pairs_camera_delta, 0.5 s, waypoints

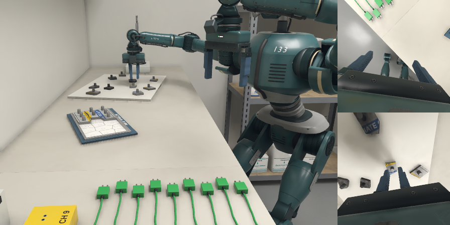R -179 -188 1592, 0 95 31, 100 1 -5, 24. L 147 -91 801, 0 95 31, -62 -25 74, 110. Base. Camera 391, 0 -95 -31

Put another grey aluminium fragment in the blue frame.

R: position x=-7 y=+14 z=-1 rotation rx=+0.0 ry=-0.5 rz=-0.2 | L: position x=+0 y=+0 z=+0 | base forward=+0 left=+0 turn_left=+0.0
